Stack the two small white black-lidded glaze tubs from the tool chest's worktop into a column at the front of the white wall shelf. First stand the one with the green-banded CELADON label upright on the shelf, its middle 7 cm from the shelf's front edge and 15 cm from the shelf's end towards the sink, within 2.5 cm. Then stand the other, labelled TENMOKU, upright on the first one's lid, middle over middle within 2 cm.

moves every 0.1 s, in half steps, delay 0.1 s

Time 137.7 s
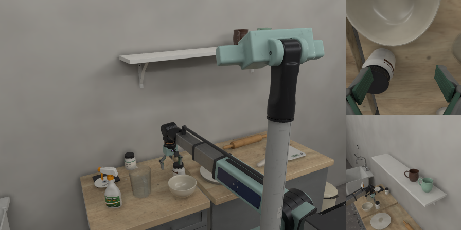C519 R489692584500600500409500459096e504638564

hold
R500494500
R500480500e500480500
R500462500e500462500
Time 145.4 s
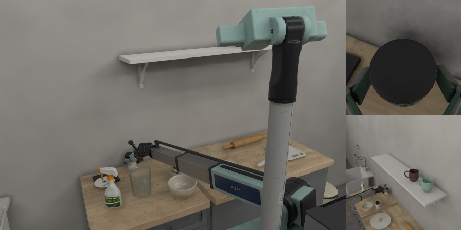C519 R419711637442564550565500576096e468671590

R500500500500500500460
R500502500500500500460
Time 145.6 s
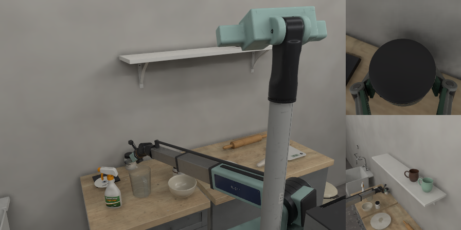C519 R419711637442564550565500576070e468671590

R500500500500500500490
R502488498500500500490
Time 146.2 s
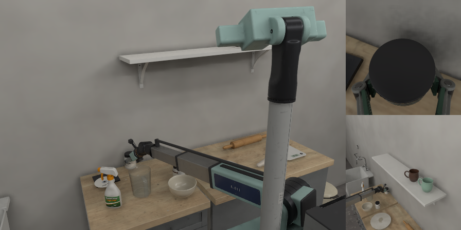C519 R420708636442564550565500576070e469668589

R507458491
R505472495
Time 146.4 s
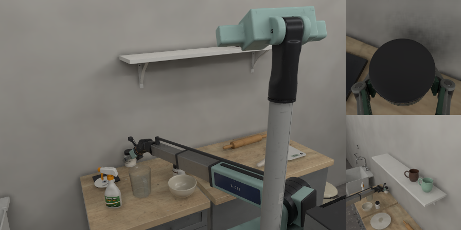C519 R420703635442564550565500576070e469664587

hold
hold
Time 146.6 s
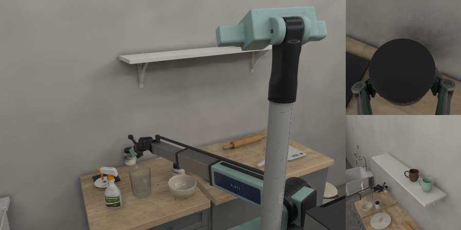C519 R421700635442564550565500576070e470661587

hold
R502480498
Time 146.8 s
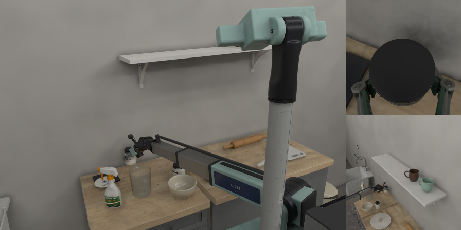C519 R421700635442564550565500576070e470661587

R505460493
R512430484
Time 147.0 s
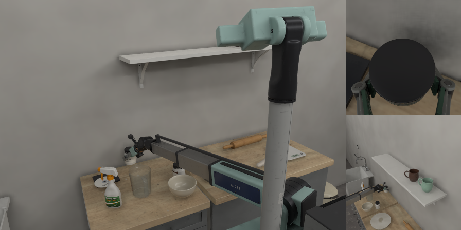C519 R421699635442564550565500576070e470661587

R520408475500498502500
R531390463500496502500
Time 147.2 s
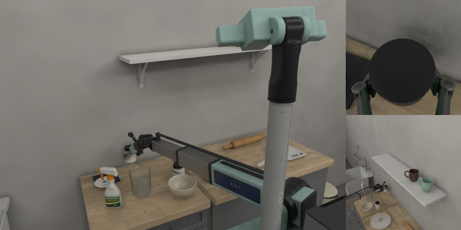C519 R421695634442564550565500576070e470656586

R538378456
R543374449500496500500
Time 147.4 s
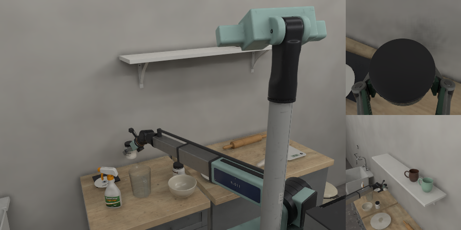C519 R424686631441564550564500577070e473649583

R542374445500496500500
R544376445500494500500
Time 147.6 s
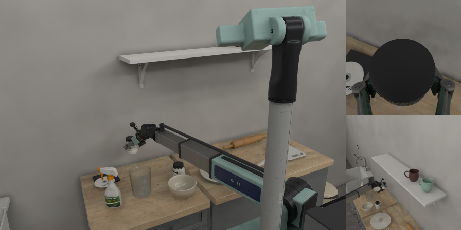C519 R427675627441564549564500577070e477639580

R544376445500494500500
R545374447500494500500
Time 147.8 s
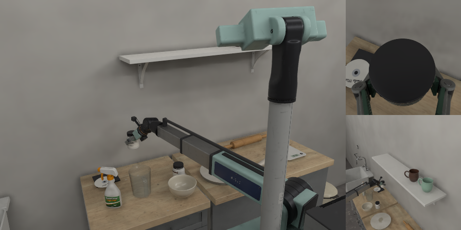C519 R431664622440564548562500578070e481630575

R545374447
R545376447500496500500
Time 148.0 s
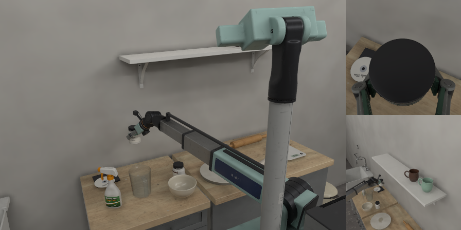C519 R435654617439564547561500579070e485620571

R545376447500494500500
R545376447
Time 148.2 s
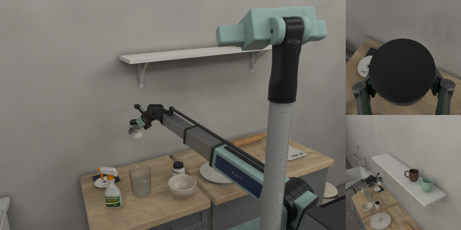C519 R439643613439564546560500580070e489611567

R543374449500494502500
R543374449500494502500
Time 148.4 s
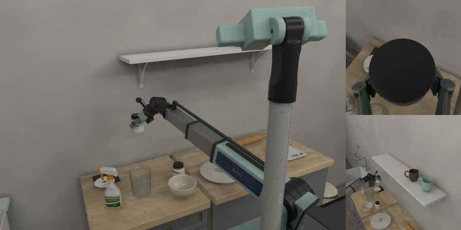C519 R443632608438564545559500581070e493602564

R543372451500494502500
R543372453500494500500
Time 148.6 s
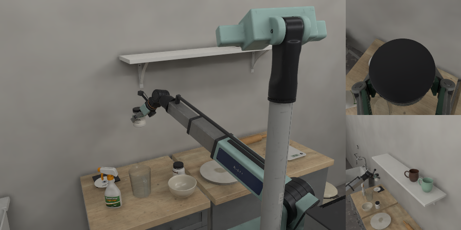C519 R447622604437564544557500582070e497593560

R544372455500494500500
R544372455500494500500
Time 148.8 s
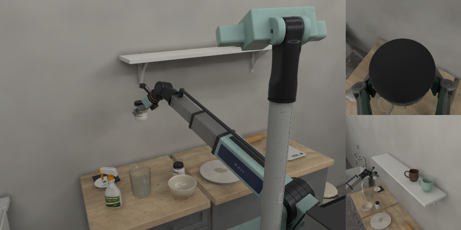C519 R450611600436564543556500583070e501583557

R542372457500494500500
R542370459502494500500
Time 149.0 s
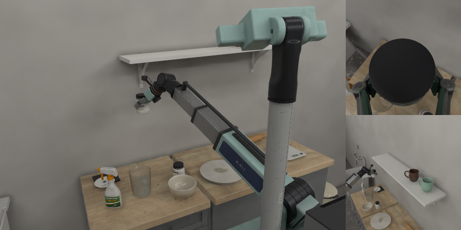C519 R454600596436564542554500584070e505574554

R541368463502494500500
R541368465500494502500
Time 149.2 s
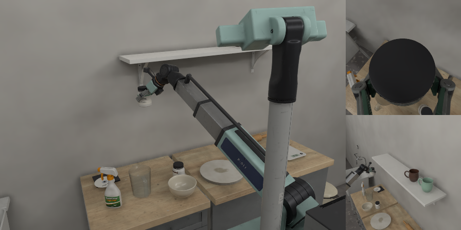C519 R458589592435564541553500585070e508564551

R542366469
R541366474500494502500
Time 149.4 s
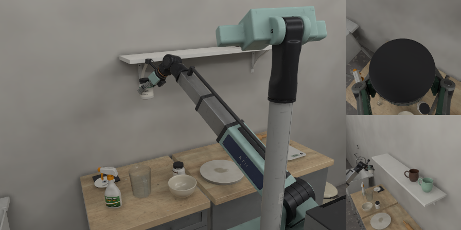C519 R462577589434564540552499586070e511555549

R541364478500494500500
R540364484500494500500
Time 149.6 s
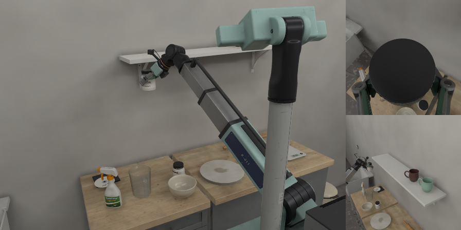C519 R465566586433564539550500586070e515545548

R539362492500496500500
R539362504500496500500
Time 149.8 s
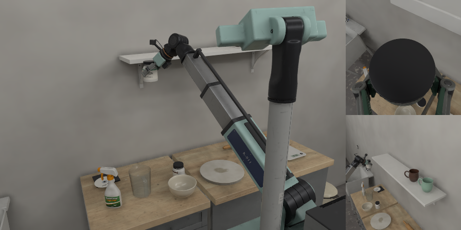C519 R469554584433564538549500587070e518534547

R535364517500494500500
R530376536
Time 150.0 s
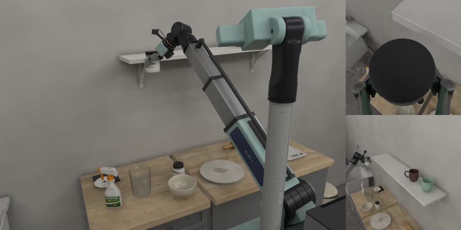C519 R472543584432564537548500588070e521523548

R525392559500496500500
R514420581500496500500
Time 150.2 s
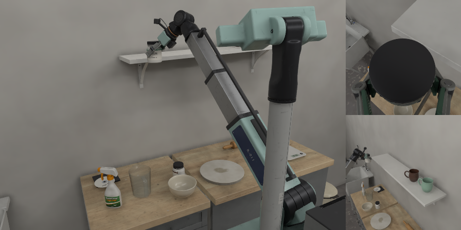C519 R475531587432564536546500589070e523513551

R505448602
R490480619500496502500
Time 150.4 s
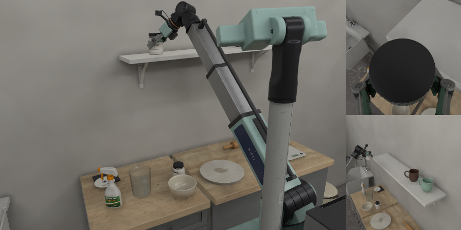C519 R477523593432564535545500589070e524505558

R481502628
R472518620
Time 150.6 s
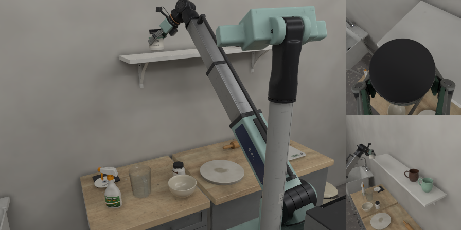C519 R477521602431564534544500590070e524502567

R471526605
R475522577502498500500
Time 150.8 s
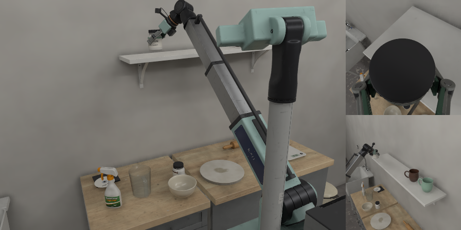C519 R474522614430564533544501590070e522503578

R480518554
R490508528
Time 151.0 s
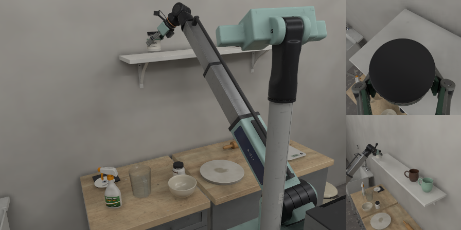C519 R471525622430564533543500590070e520505585

R496502511
hold
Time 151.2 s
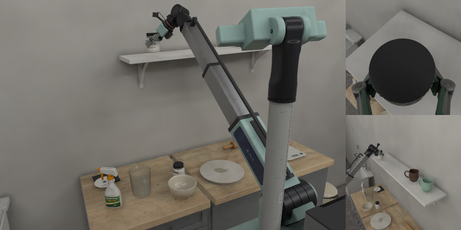C519 R470526625430564533543500590070e518505589

hold
R498508500500502500500
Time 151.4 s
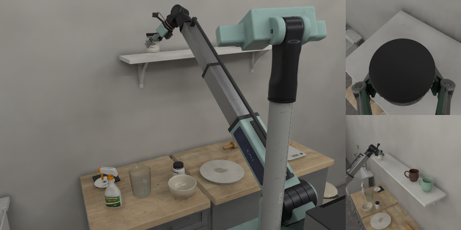C519 R470526625430564533543500590070e518506589

R496516501
R496522501498502498500
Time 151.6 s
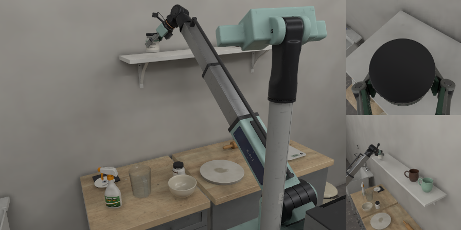C519 R470526625430564533543500590070e518506589

R496522501
R498518500
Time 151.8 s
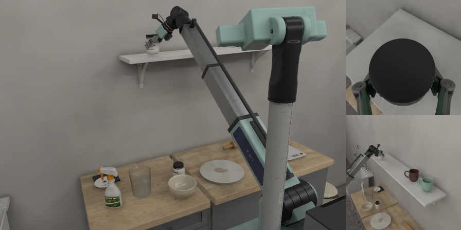C519 R469528626431564534544500590070e517508589

R498516500500500500526
hold
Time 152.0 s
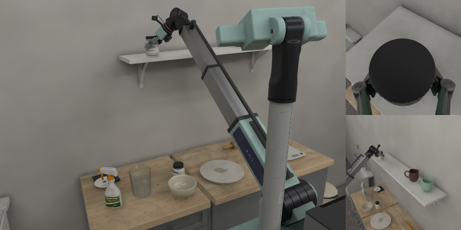C519 R469530626431564533544500590070e517509589

hold
hold
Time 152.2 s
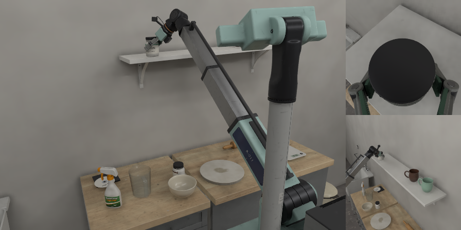C519 R469531626431564533544500590085e517510589

hold
hold
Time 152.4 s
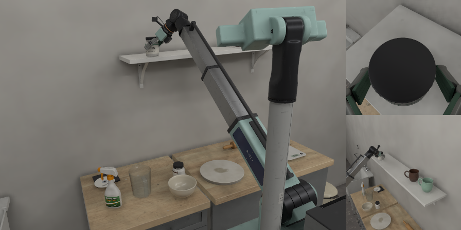C519 R469531626431564533544500590096e517510589

R517500491
R532498485
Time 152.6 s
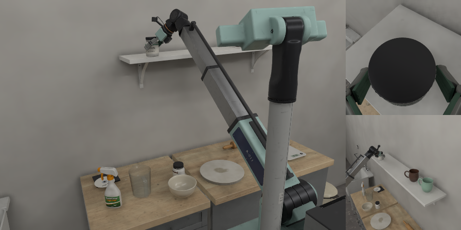C519 R469531626431564533544500590096e517510589

R555496474
R566494468
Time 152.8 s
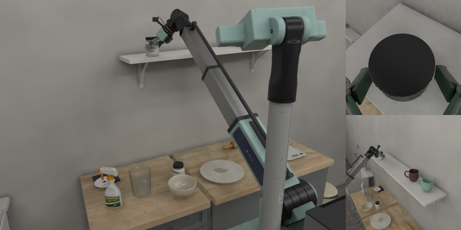C519 R471531625431564533544500590096e519510588

R563494464
R555494463
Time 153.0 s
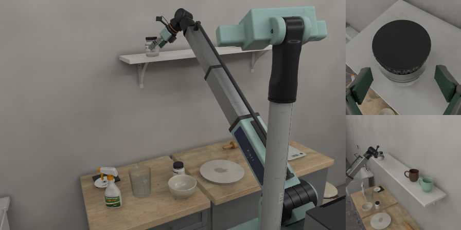C519 R476531622431564533544500590096e524510586

R549494452
R553494437
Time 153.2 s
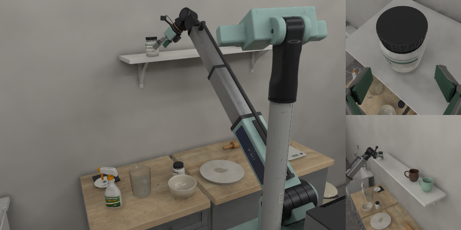C519 R482530619431564533544500590096e528510582

R564498417
R573508404500498500500
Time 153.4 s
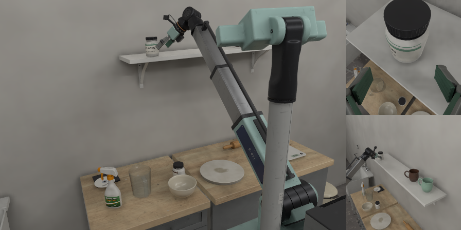C519 R486530614431564533544500590096e533510578

R576526400500492502500
R574548402500486502500
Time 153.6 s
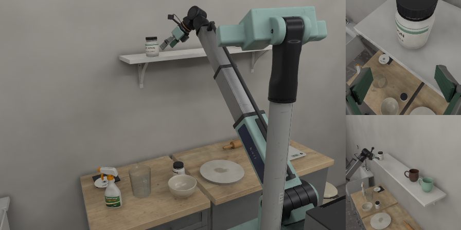C519 R492530606431564533544500590096e538510570

R565574419498480502500
R553596437498476502500
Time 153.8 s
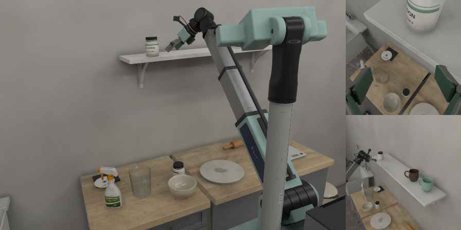C519 R499533598429563531541500591096e545515563

R538616460499474504500
R529628477499474504500
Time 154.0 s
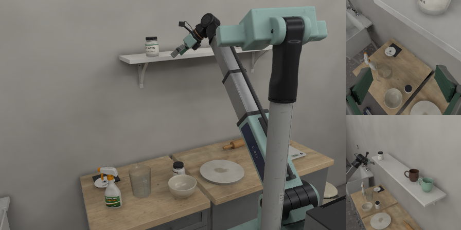C519 R504541592427563526535501594096e551522559

R517634491499474504500
R510636502499472504500
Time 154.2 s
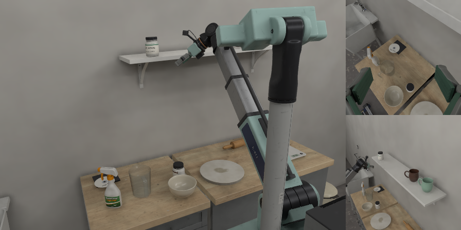C519 R507551589424562520527501596096e555533559

R505636509501472504500
R502636516501472504500
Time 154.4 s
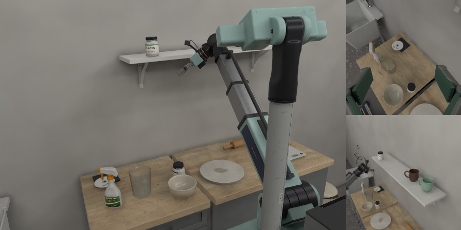C519 R508563589422561514519502598096e557544562

R499634518501472504500
R497634521499470504500
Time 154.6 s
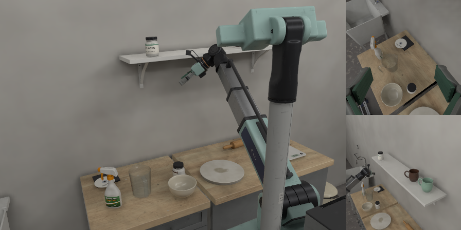C519 R508575590420560507511502599096e558555566

R495634523499470504500
R496634525499470504500
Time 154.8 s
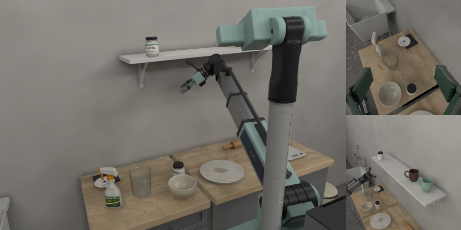C519 R508587592419559500502502600096e559566570

R494634525501470504500
R494634525500470502500
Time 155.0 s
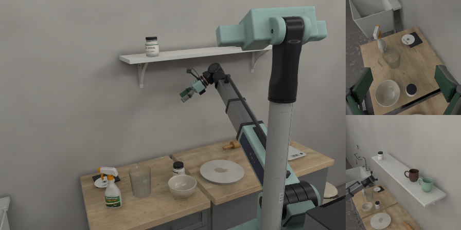C519 R507598594418557493493502600096e559576576

R494634525500470502500
R496634525498470502500
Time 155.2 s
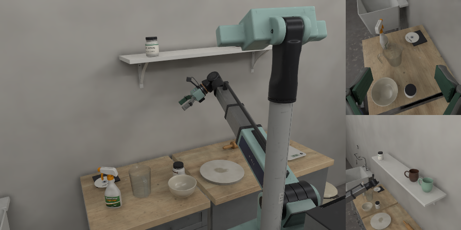C519 R507610596419556485483502599096e558587582

R495634523499470504500
R497634523499470504500
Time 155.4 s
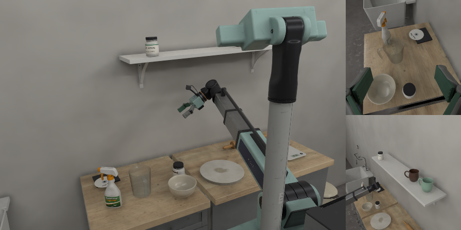C519 R506621598420555478475502597096e557597587

R497634521501472504500
R497634521501472504500
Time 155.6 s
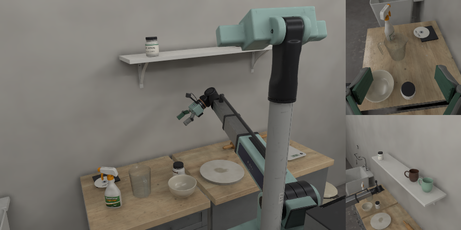C519 R506633600421554470466502594096e556608593

R499636518501474504500
R498636516500474502500
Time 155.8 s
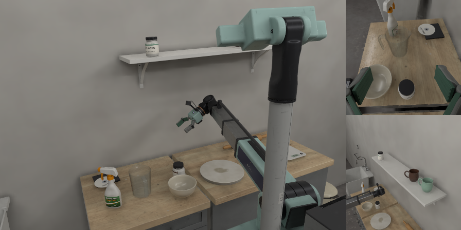C519 R505645602423553464458501591096e555619598

R502636514500474502500
R502632512500476502500
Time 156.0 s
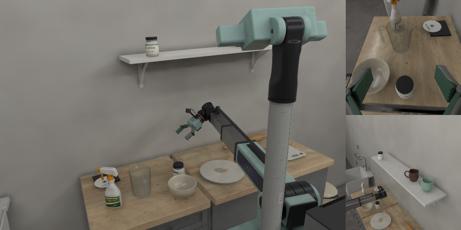C519 R505657603426552458451501587096e553629603

R503624508500478502500
R503608504500482502500
